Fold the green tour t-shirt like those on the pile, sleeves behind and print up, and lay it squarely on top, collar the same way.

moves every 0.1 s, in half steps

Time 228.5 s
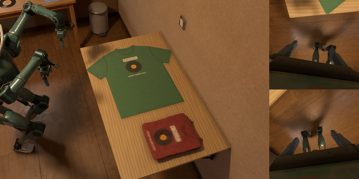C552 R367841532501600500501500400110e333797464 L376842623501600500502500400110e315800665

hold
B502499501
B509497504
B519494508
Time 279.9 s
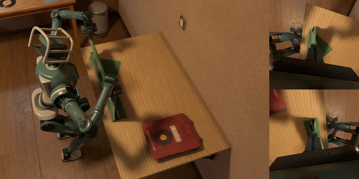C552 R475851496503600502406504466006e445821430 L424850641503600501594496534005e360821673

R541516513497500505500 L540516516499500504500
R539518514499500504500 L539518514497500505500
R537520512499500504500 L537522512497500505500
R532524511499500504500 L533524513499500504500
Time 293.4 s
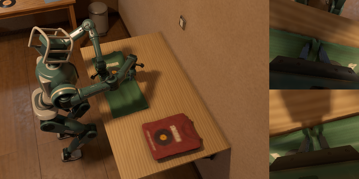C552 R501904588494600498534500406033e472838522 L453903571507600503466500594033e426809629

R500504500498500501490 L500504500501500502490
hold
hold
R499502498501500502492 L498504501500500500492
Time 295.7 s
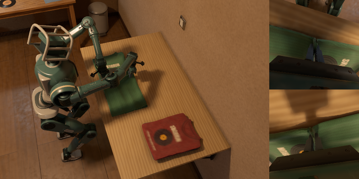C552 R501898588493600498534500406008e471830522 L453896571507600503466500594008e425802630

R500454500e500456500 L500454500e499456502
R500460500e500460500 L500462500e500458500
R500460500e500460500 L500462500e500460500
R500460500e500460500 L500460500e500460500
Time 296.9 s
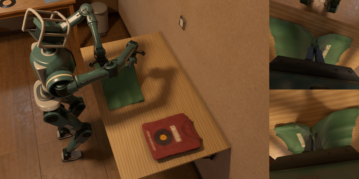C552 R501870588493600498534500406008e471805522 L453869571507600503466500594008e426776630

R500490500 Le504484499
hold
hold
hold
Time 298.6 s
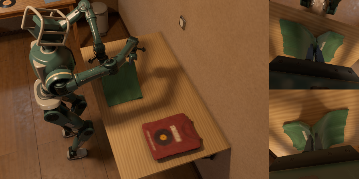C552 R501860588493600498534500406008e471799521 L453859571507600503466500594008e423771631

R500430500 L500430500
R500424500 L500424500
R498422501 L500422500
R500424500 L500424500
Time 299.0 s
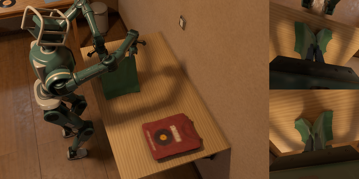C552 R501847588494600498534500406008e470792522 L453845571507600503466500594008e418765633

R500426500 L500426500
R500430500 L500432500
R498436501 L500436500
R500440500 L500440500e479476500
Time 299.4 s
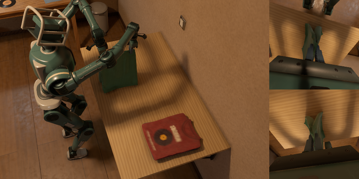C552 R501832588493600498534500406008e467785524 L453831571507600503466500594008e414760634

R502442493500506500500 L499442504500506500500e480480502
R505442488500512500500 L499444511500514500500e480486510
R507448479500522500500 L498448515500522500500
R507452473500528500500 L500452521500528500500
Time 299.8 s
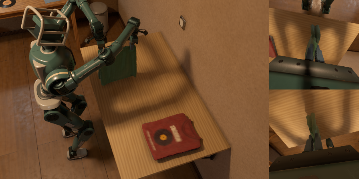C552 R502820586493600498525500403008e465780524 L453819573507600502475500597008e409757636

R508462469500530500500 L500462523500530500500
R508470471500530500500 L501472525500530500500
R505480474500530500500 L501480525500530500500
R505484474502530499500 L503484526502530499500
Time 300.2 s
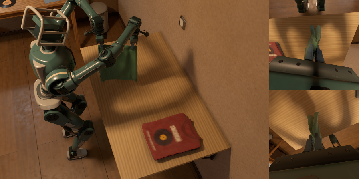C552 R503813579493600500501500400008e467776518 L453812579507600500499500600007e407758640

R503488474502530501500 L505488524504530499500
R500490473504530501500 L507490525506530500500
R499490473506530498500 L510490526506530500500
R500490473506532498500 L510490526506532498500
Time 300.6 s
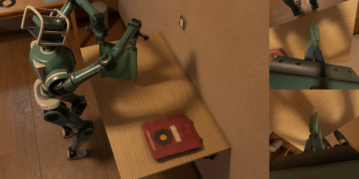C552 R504811573495600506479504402008e469774508 L454810584508600502521496598007e406760643

R499492473506532498500e503486451 L512492526506532498500
R497494476508532498500e502486448 L514494527508532498500
R495494474508532498500 L517494529508532498500
R495494474508532498500 L518494526507530496500
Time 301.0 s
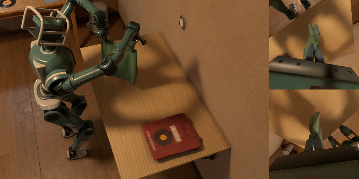C552 R503810568498599512457510410008e470772497 L457808590510599505543491590007e406763646

R493498477505530496500 L520496526507530496500
R494498479507530496500 L520498526507532496500
R493498481507530496500 L521500523507530494500
R493500481505530496500 L523500522507530494500
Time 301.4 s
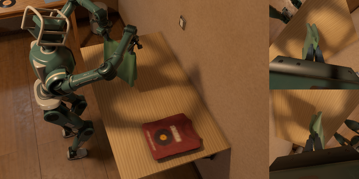C552 R502809564504599516439515422008e469771488 L462808595515599508561485578007e406765648

R493500483505530494500 L526500524507530494500e498506507
R494500485507530494500 L528500523507530494500e498506507
R492500488507530494500 L531500522507528494500e500508506
R494500487507530494500 L533500520507528494500
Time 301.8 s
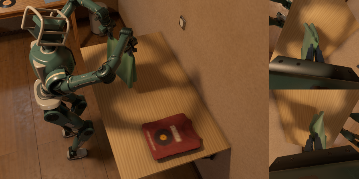C552 R500809561512597519425522438008e468769481 L468808600520598508575479563007e406767649

R495500489504528493500 L535500521506530492500
R495498491504528493500 L535500519505530490500
R494498493506528492500 L535500519504528491500
R494500493506528492500e488482487 L536498517504526493500
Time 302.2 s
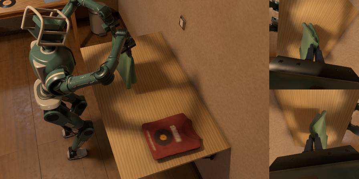C552 R499809559521596520415528455008e466767477 L475808604528596507585472545007e406770651

R494500495504526491500 L534500515504524493500
R495500497502522493500 L528500511504522493500
R498500499503516495500 L524500510502518493500
R498500499501512496500 L519500507502514493500
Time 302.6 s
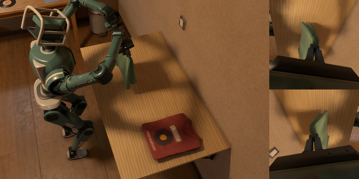C552 R498809559528594518411532467008e464764475 L480808606532594505589468533007e407772652

R498500499501510496500 L514500504501508496500
L507498502501506498500
hold
hold
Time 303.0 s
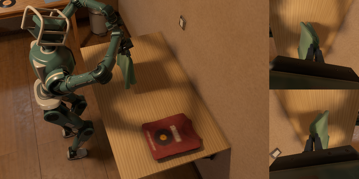C552 R498810558530594517411534471008e464763475 L482808607535594504589466529007e407772652

L500500500
hold
hold
hold
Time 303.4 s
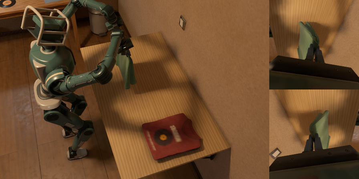C552 R498810558530594517411534471008e464763475 L482808607535594504589466529007e407772652

hold
hold
hold
hold
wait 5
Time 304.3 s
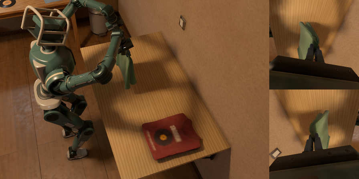C552 R498810558530594517411534471008e464763475 L482808607535594504589466529007e407772652

B500498500
B500496500
B501493500
B501490500
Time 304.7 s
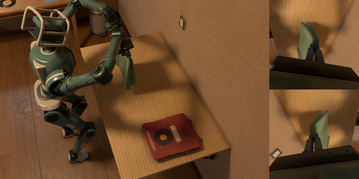C552 R499809557530594517411534471008e464763474 L483808605535594504589466529007e408772651

R502500499500502500500 B501487500
B502485500
R499498498 B502483500
B503481500
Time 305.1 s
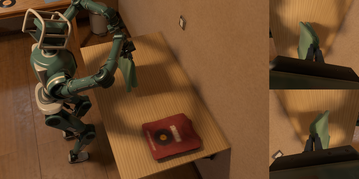C552 R502809551530594517410534471008e467763469 L486808599535594504589466529007e410772645

B503479500
B503477500
B503475500
R500500500 B503472500
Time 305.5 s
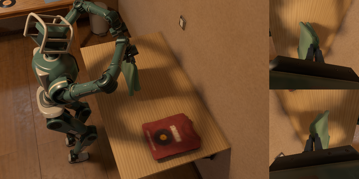C552 R506809542530594517410534471008e471763460 L490808590535594504589466529007e415772637

B504470500
B504468500
B504467501
B504466501
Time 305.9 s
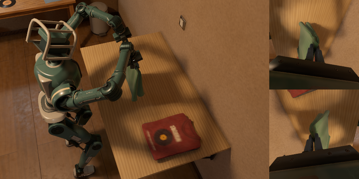C552 R512810531530594517410534471008e477763448 L496808580535594504589466529007e421772625

L500498500 B505464500
B505463500
B505462500
B505461500
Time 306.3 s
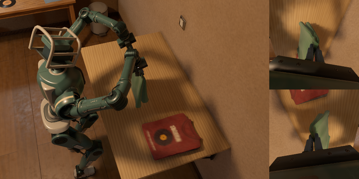C552 R519810518530594517411534471008e484763435 L503808566535594504589466529007e427772611

B505460500
B505459500
B505458500
B505458500
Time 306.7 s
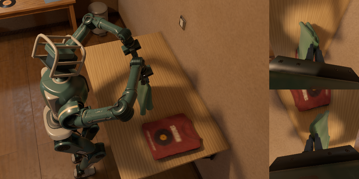C552 R527809500530594517411534471008e492763419 L511808548535594504589466529007e435772596

B506458501
B506459501
B506458500
B505458500
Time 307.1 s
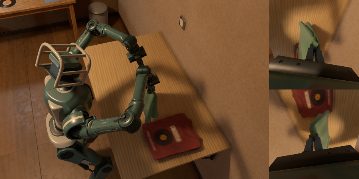C552 R535809485530594517411534471008e500763404 L519808533535594504589466529007e443772580

B505459500
B505460500
B505460500
B505461500
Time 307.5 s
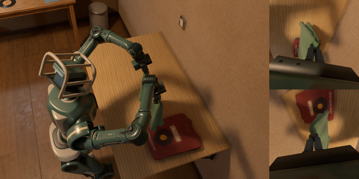C552 R542809471530594517411534471008e508763388 L526808520535594504589466529007e451772565

B505462500
B505463500
B504464501
B504465501
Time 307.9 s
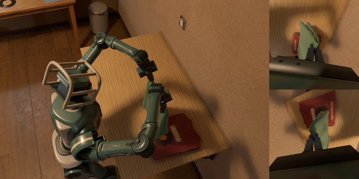C552 R550810456530594517411534471008e515763374 L534808504535594504589466529007e458772551

B504468500
B504470500
B504471500
B504473500
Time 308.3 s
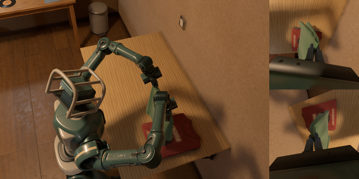C552 R555809446530594517411534471008e521763363 L539808494535594504589466529007e464772539

B503475500
B503477500
B502479500
B502481500
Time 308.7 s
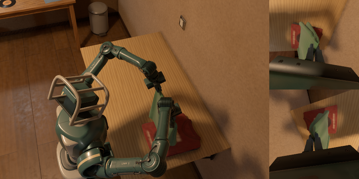C552 R559809437530594517411534471008e525763354 L544808485535594504589466529007e468772530

B502483500
B502486500
B502489500
B501491500
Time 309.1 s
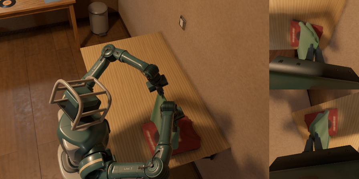C552 R563809431530594517411534471008e528763348 L547808479535594504589466529007e471772524

B501493500
hold
B500499500
hold
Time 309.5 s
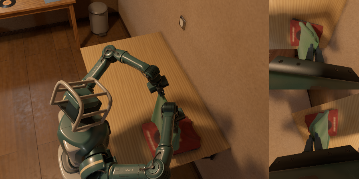C552 R563810430530594517411534471008e529763346 L547808478535594504589466529007e472772523

hold
hold
hold
hold
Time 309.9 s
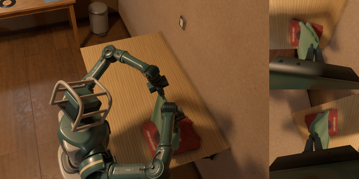C552 R563809430530594517411534471008e529763346 L547808478535594504589466529007e472772523

hold
hold
hold
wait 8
R502500501 L502500499
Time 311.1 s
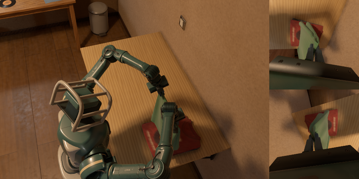C552 R563809430530594517411534471008e529763346 L547808478535594504589466529007e472772523

R504500501501500498500 L504500501499500498500
R509500504 L511500503
R512498505501500496500 L514500504501500496500
R519498507500500494500 L519500507502500493500
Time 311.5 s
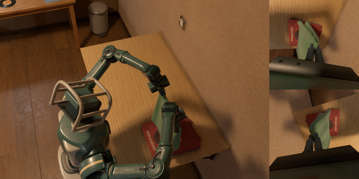C552 R565809431532593518412536471008e529763347 L550808478537593505588464529007e472773523

R523500508502500491500 L523500508504500493500
R529500508504500491500 L530500510504502491500
R534500511505502490500 L534500511503502489500
R541500513505502488500 L539500514503500489500
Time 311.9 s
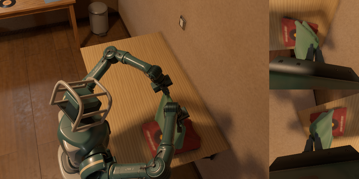C552 R572809433538590520414543472008e530764348 L556808481543590506586457528007e473774522

R544500514504500486500 L544498514504500486500
R550500515504500486500 L550500515506500484500
R553500516504500484500 L553500516506500484500
R555500517506500484500 L555502517506500484500
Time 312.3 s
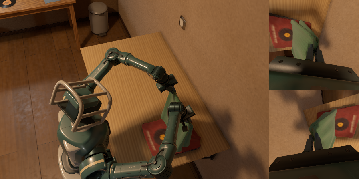C552 R582810436547585522419552473008e532766351 L566808484552585510581448526007e476775520

R555500517506500484500 L556500519506500484500
R555498517506500484500e506504519 L556500519506500484500
R555498517506500484500 L555500517504500484500
R555498517506500484500 L553500518504500484500
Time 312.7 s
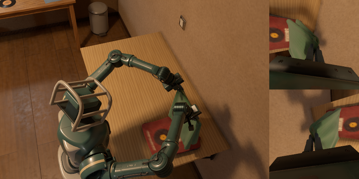C552 R593809440556579526425562475008e533768355 L578808488561579512575439525007e480777518

R557500517506500484500 L553500518506500484500
R557500517506502484500 L555500517506500484500
R557502519506502484500 L557500519506500484500
R557502519506500484500 L557502519506502484500
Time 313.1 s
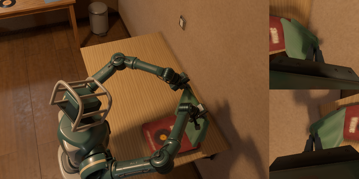C552 R605810444564571528432570478008e535771360 L590809492569571515568430522007e484780515

R557502517504500484500 L556504519506500484500
R556502515504500484500 L555504517504500484500
R555502517506500484500 L554504516504500484500
R554506516506500484500 L553502516504500484500
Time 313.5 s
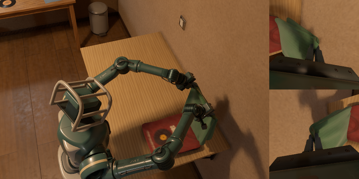C552 R616810447571564530439577480007e537775366 L600809495575564517561423520007e489784511

R553506516504500486500 L551506517504500486500
R548508515503500489500 L546508516505500488500
R542512515503500489500 L541514513505500488500
R536516510503500489500 L537516512503500489500
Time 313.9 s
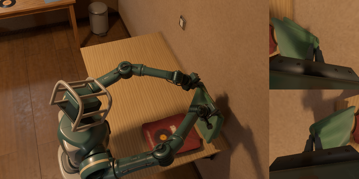C552 R626813450576557532446582482007e538781372 L610811498580557519554418518007e493788506

R531520508504500491500 L532520510502500491500
R525520507 L525520507502500493500
R521518508503500495500 L521518507503500495500
R516514506503500495500 L516514506503500495500
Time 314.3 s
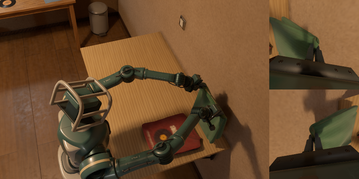C552 R632817452578553533450585484007e539786376 L616816500583553520550415516007e496792502

R514512504 L514512504
R509508502 L509508504
R507504502501500498500 L505504503499500498500
hold
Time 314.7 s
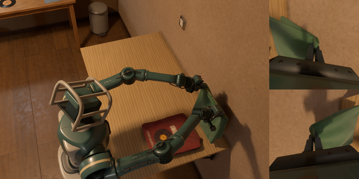C552 R633819453579552534451586484007e539788378 L618817501583552520549414516007e497794500

hold
L500500500
hold
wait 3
L502498499
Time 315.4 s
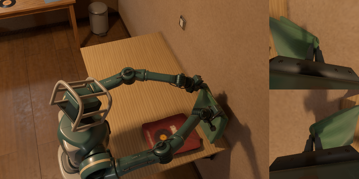C552 R633819453579551533451586484007e539788378 L618818501583552520549414516007e497794500

hold
hold
hold
hold
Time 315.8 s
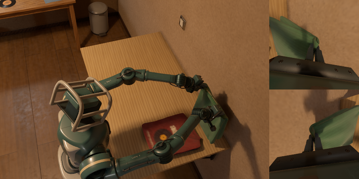C552 R633819453579551533451586484007e539788378 L618817501583552520549414516007e498794500

hold
R498502499 L498502499
R495506497 L495506497
R493510496498500501500 L491510498
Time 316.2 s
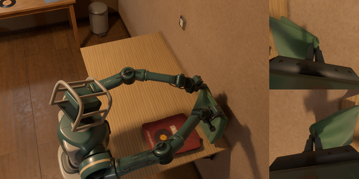C552 R633820453579551533451586484007e539788378 L618818500583552520549414516007e497794501

R488514495 L487514498500500500500
R482518495499500502500 L480520495499500502500
R475522493 L474522491499500504500
R466524489499502504500e499482473 L466524489499500504500e482488530
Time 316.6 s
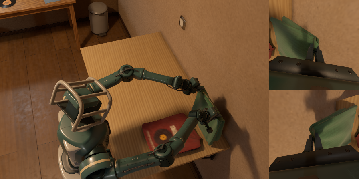C552 R629823451578553533450585483007e540787374 L614822499582553519551415517007e495794505

R459526487499502504500 L459524487499500504500
R454524486497500505500 L454524486497500505500
R454526484498500507500 L454524484498500507500
R456526484498500507500 L456526486498500507500
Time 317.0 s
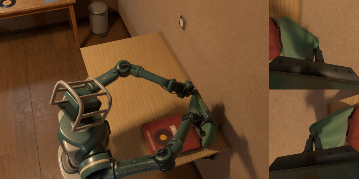C552 R619829448576557532446582482007e540783367 L604828496580557519554418518007e490792512

R456530486498500507500 L456528486498500507500
R457532487498500507500 L457530487498500507500
R459532487498500507500 L459532487498500507500
R459534487498500507500 L459534487498500507500
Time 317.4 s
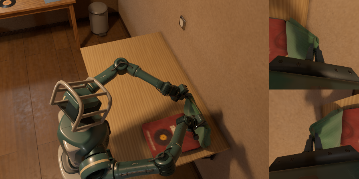C552 R610836445573561531442579481007e540782362 L595835493577561518558421519007e486792517

R461534486 L459534487
R459536489498500507500 L461536486499500504500
R461536488498500507500 L461536486498500507500
R461534488498500507500e499498490 L461536486498500507500
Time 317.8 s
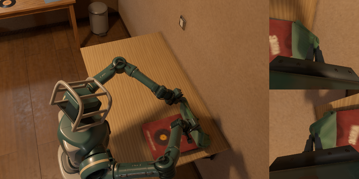C552 R602843443570564530439576480007e540783358 L587842490575564517561424520007e484794521

R461536486497500505500 L459536489498500507500
R459534487497500505500 L459536487498500507500
R459536487500500506500 L459534487498500507500
R459534487500500506500 L461534486e489502512
